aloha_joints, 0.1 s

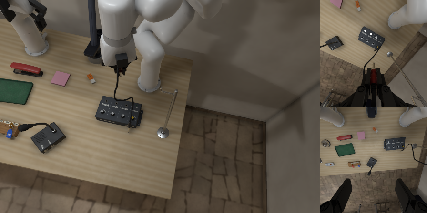R joints 55 18 -3 33 1 129 -127, 320 16 560, 0 0 -100, 0 100 0, 89. L joints 40 -43 -15 116 -10 105 -119, 300 285 434, 0 -1 -100, -57 82 -1, 11. Camera 706 488 1078, -44 -5 -90, -29 95 9
[0.706, -0.748, -0.269, 2.032, -0.180, 1.825, -2.078, 0.13, 0.954, 0.315, -0.053, 0.571, 0.022, 2.256, -2.224, 1.00]

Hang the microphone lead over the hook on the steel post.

[0.654, -0.751, -0.275, 1.956, -0.197, 1.906, -2.022, 0.00, 0.955, 0.316, -0.053, 0.570, 0.021, 2.256, -2.223, 1.00]
